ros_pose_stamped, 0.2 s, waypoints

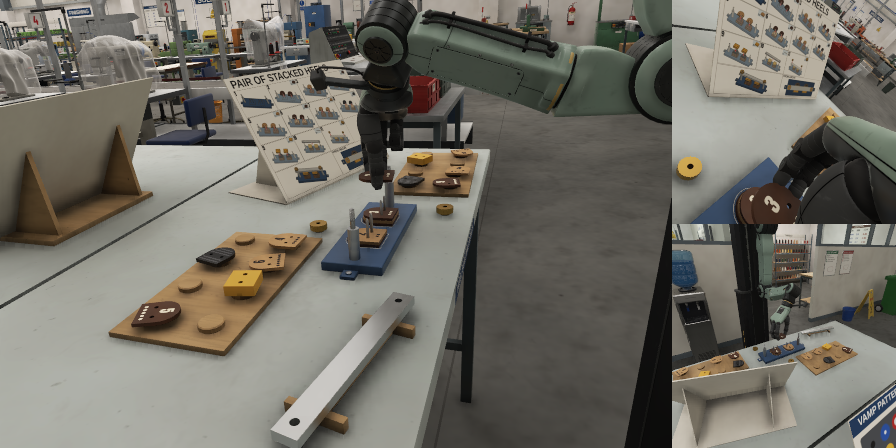R 381 -188 120, 0 -1 -100, 3 -100 1, 49, tips 20 21 149, 31 90 150, 8 89 150, -13 52 67. Base. Camera 370 649 368, 10 -92 -38, -99 -7 -7
pose: {position: {x: 0.3813, y: -0.1881, z: 0.1205}, orientation: {x: 1.000, y: 0.016, z: 0.001, w: 0.007}}
gripper: {position: 0.0489}
thumb: {thumb_x: 0.0196, thumb_y: 0.0215, thumb_z: 0.1486}
index: {index_x: 0.0306, index_y: 0.0898, index_z: 0.1499}
middle: {middle_x: 0.0080, middle_y: 0.0892, middle_z: 0.1498}
ring: {ring_x: -0.0135, ring_y: 0.0522, ring_z: 0.0669}
base: {forward: 0.0000, left: 0.0000, turn_left: 0.000}

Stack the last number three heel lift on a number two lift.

pose: {position: {x: 0.3959, y: -0.1522, z: 0.1014}, orientation: {x: 1.000, y: -0.028, z: -0.003, w: -0.001}}
gripper: {position: 0.0343}
thumb: {thumb_x: 0.0206, thumb_y: 0.0372, thumb_z: 0.1466}
index: {index_x: 0.0299, index_y: 0.0832, index_z: 0.1489}
middle: {middle_x: 0.0078, middle_y: 0.0806, middle_z: 0.1478}
ring: {ring_x: -0.0135, ring_y: 0.0522, ring_z: 0.0668}
